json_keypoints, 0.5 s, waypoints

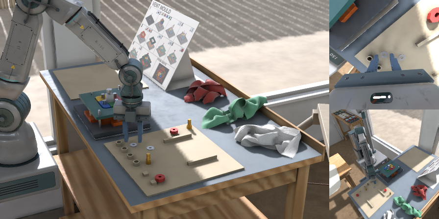R 404 -174 883, 0 -1 -100, 86 -51 0, 33. Base. Camera -125 -1539 1674, 38 82 -43, 91 -43 0
{"arm": {"points": [404.6, -173.6, 1003.1, 381.9, -160.8, 883.1, 427.0, -187.7, 883.2]}, "base": [0.0, 0.0, 0.000]}

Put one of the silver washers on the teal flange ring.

{"arm": {"points": [405.2, -172.9, 987.4, 382.5, -160.2, 867.4, 427.6, -187.0, 867.5]}, "base": [-0.2, 0.0, 0.000]}
